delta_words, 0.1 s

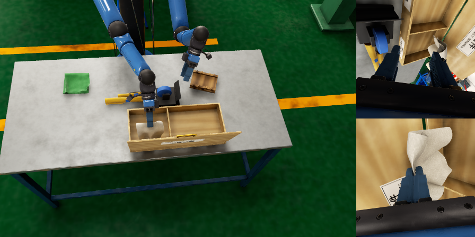R -36 1284 664, 9 65 -75, -8 76 65, 4. L 129 1233 917, -28 78 -56, 15 -54 -83, 54. Base. Camera 2312, 7 88 48, 100 -8 0

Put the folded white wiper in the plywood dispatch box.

R right 1 down 11 near 6 tipnear 2 close 4 L right 0 B500500500
